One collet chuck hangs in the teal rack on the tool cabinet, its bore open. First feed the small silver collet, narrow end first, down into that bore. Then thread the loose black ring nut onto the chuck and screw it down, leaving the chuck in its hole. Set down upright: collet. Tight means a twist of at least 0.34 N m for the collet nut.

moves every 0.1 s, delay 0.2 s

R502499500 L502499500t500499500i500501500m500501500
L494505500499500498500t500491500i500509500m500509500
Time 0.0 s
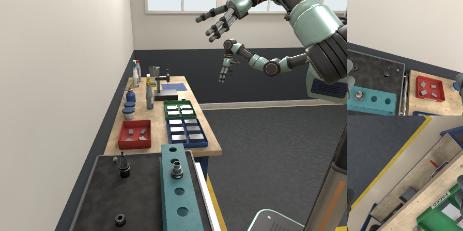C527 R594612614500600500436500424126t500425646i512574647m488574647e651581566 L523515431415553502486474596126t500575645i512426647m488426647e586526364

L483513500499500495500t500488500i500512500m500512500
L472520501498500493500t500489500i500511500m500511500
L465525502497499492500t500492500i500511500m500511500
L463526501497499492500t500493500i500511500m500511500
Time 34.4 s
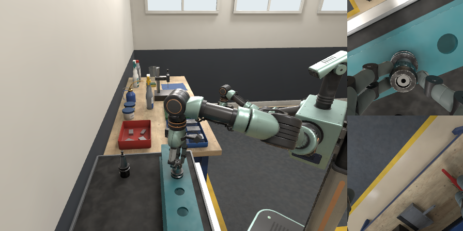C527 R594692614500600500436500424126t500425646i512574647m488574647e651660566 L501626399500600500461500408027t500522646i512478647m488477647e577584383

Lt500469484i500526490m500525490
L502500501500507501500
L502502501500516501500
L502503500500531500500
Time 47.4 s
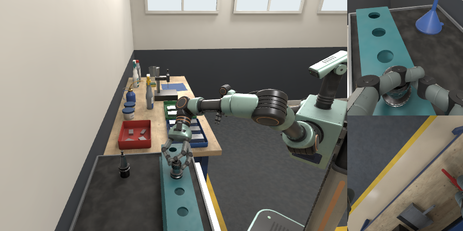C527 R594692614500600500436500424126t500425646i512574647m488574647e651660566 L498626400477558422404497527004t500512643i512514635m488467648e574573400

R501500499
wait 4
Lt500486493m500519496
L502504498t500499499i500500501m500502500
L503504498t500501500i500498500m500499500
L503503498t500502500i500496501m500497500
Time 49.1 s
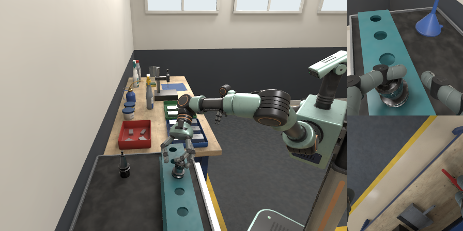C527 R594692614500600500436500424126t500425646i512574647m488574647e651661566 L499624400476558422404497527041t500531645i512490639m488454647e575572398

Lt500501500i500466501m500508499
Li500505501m500504500
Li500519501m500504500
L502497500i500521501m500505500
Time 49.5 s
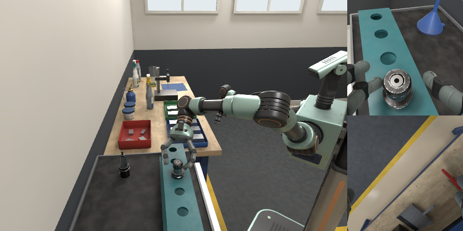C527 R594692614500600500436500424126t500425646i512574647m488574647e651661566 L499625400477559423404497527056t500532645i512452646m488465647e575573398

hold
hold
L503497500500496499500
L504496500500492498500
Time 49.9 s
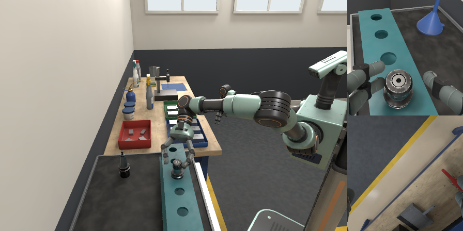C527 R594692614500600500436500424126t500425646i512574647m488574647e651660566 L499625400477559423404497526047t500532645i512468647m488468647e575573398

L503496501501488498500i500501500
L502496501501484498500
L501497500500483499500
L500499499500483500500
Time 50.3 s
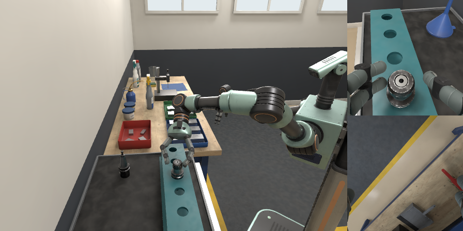C527 R594692614500600500436500424126t500425646i512574647m488574647e651660566 L500624400495560420400500506046t500532645i512469647m488469647e572572406

L500499499500482500500
L501499499500484500500
L501499500500491501500
L502498500500497501500
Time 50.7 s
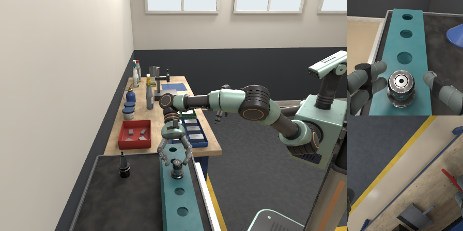C527 R594692614500600500436500424126t500425646i512574647m488574647e651661566 L500624399514560421401501484046t500532645i512469647m488469647e566576416

hold
hold
hold
L502499501t500496500i500505500m500504500
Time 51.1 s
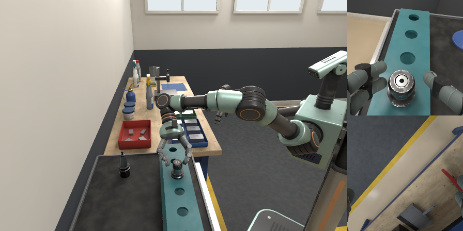C527 R594692614500600500436500424126t500425646i512574647m488574647e651661566 L500623399515560422402500481046t500532645i512469647m488469647e565576417

L503499501m500505500
Lt500496500i500505500m500505500
Lt500496500i500505500m500505500
Lt500496500i500505500m500505500
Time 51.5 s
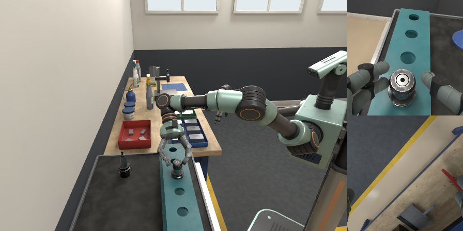C527 R594692614500600500436500424126t500425646i512574647m488574647e651661566 L500624400515560422402500481037t500528645i512474647m488473647e566576417

Lt500496500i500505500m500499500
Lt500496501i500505500m500499500
Lt500496501i500505500
Lt500495500i500505500
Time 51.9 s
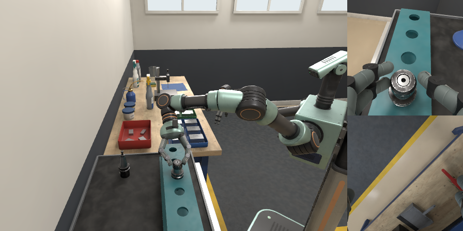C527 R594692614500600500436500424126t500425646i512574647m488574647e651661566 L501624400515560422402500481030t500524645i512479647m488473647e566576417

Lt500494500i500505500
Lt500494500i500506500
Lt500499500i500506500
Li500506500
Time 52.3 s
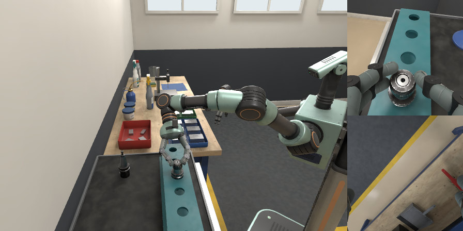C527 R594692614500600500436500424126t500425646i512574647m488574647e651661566 L500624400515560422402500481023t500519646i512485647m488473647e566576417

Li500506500
Lt500500499i500506500
Li500506499
Lt500489496i500506497m500508498
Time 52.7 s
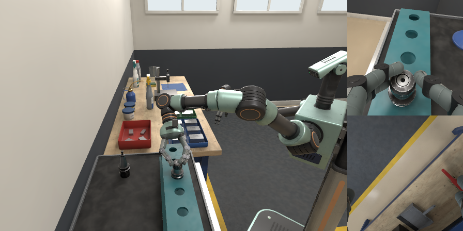C527 R594692614500600500436500424126t500425646i512574647m488574647e651661566 L500624400515560422402500481020t500520646i512493647m488473647e566576417

Lt500482494i500509495m500513497
Lt500484494m500512497
Lt500483493i500506497m500515496
Lt500482491i500506497m500519494
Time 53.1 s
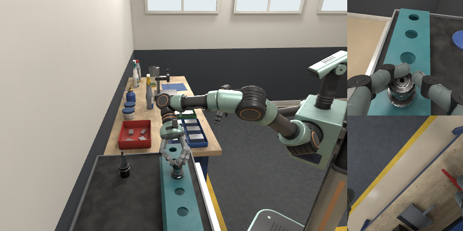C527 R594692614500600500436500424126t500425646i512574647m488574647e651661566 L500624400515560422402500481012t500516645i512501643m488473647e566576417

Lt500479490i500506496m500522493
Lt500477489i500507496m500524492
L502500500t500474486i500508495m500528490
L502502501
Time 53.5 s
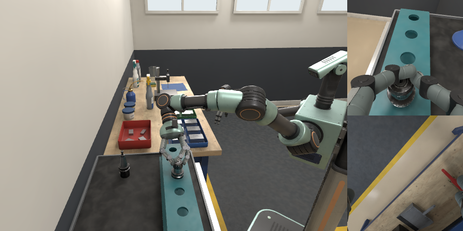C527 R594692614500600500436500424126t500425646i512574647m488574647e651661566 L500623400515560422402500481008t500514644i512506640m488472647e566576417

L501505502t500474486i500507496m500530489
L500511501
L499517499
L500522499t500472484m500528490
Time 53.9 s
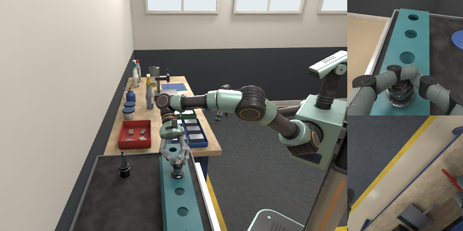C527 R594692614500600500436500424126t500425646i512574647m488574647e651660566 L500624400515560421402499481007t500514644i512508639m488472647e565577418

L501525498
L502525498
R498499499 L502527498
L501527498
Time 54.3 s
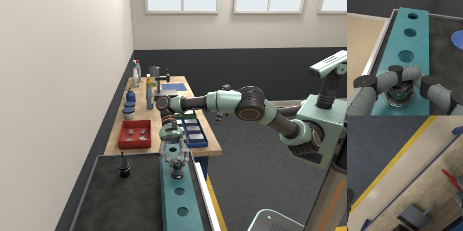C527 R595692614500600500436500424126t500425646i512574647m488574647e651660566 L500626400514559420402497481008t500517645i512511636m488473646e564578418

Li500501501m500526492
R497500498 L496503498500500499500
hold
Lt500471484i500502499m500529491
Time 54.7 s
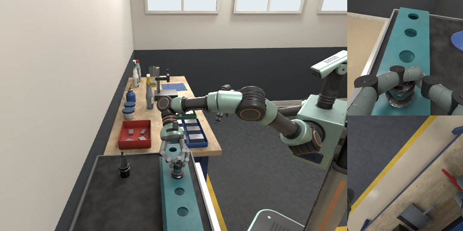C527 R594692614500600500435500424126t500425646i512574647m488574647e651660566 L500626400514559420402497480007t500516644i512511637m488471646e564578419

R502497500 L502503499t500475486i500503498m500534489
hold
R501499499 L501503499
L500502499
